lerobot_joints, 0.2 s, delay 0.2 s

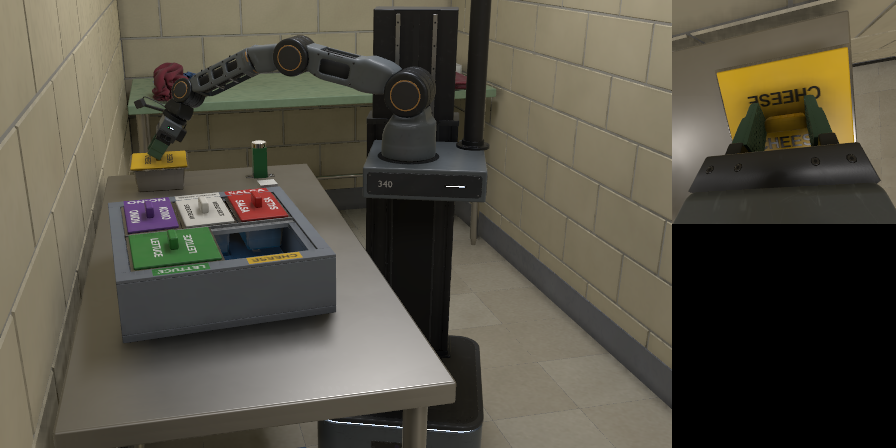R joints 100 69 47 26 38 -48, -11 -711 99, 19 -51 -84, -94 -35 0, 48. Torso joints 527. Base. Camera 1976 94 639, -93 -14 -34, -14 99 -1
{"j1.pos": 99.8, "j2.pos": 69.0, "j3.pos": 46.7, "j4.pos": 26.4, "j5.pos": 38.0, "j6.pos": -47.7, "grip.pos": 51, "t1.pos": 526.9, "forward.pos": 0.0, "left.pos": 0.0, "turn_left.pos": 0.0}

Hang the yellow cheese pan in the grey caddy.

{"j1.pos": 99.7, "j2.pos": 64.5, "j3.pos": 48.8, "j4.pos": 25.0, "j5.pos": 40.1, "j6.pos": -45.9, "grip.pos": 40, "t1.pos": 527.0, "forward.pos": -0.1, "left.pos": 0.0, "turn_left.pos": 0.0}
